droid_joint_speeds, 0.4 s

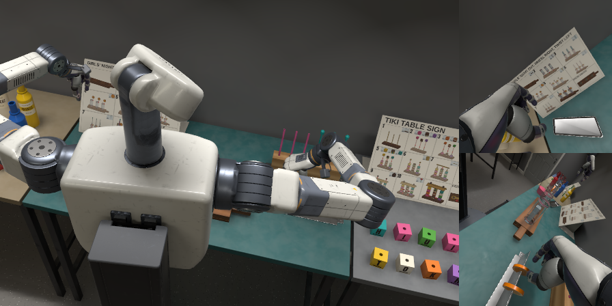R joints 32 67 -49 83 110 -66 -86, 461 -388 139, 0 0 -100, 13 99 0, 10, tips 16 29 124, 15 65 125, 7 43 74, -10 40 66, -22 39 60. L joints 89 65 -96 93 75 -48 25, 622 361 314, 0 0 -100, -99 17 0, 27, tips 15 -18 124, 15 -76 126, 7 -44 74, -10 -40 66, -21 -39 59. Torso joints 872. Base. Camera -561 -174 1281, 71 1 -71, 8 -99 7

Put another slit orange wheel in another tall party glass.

[0.02, -0.05, -0.11, -0.10, 0.02, 0.07, -0.09, 0.90, 0.000, 0.000, 0.000, 0.000, 0.000, 0.000, 0.000, 0.000, 0.000, 0.000, 0.000, 0.000, 0.000, 0.000, 0.000, 0.00, 0.00, 0.00, 0.00, 0.00, 0.00, 0.00, 0.72, 0.000, 0.000, 0.000, 0.000, 0.000, 0.000, 0.000, 0.000, 0.000, 0.000, 0.000, 0.000, 0.000, 0.000, 0.000, 0.000, 0.000, 0.000, 0.000]
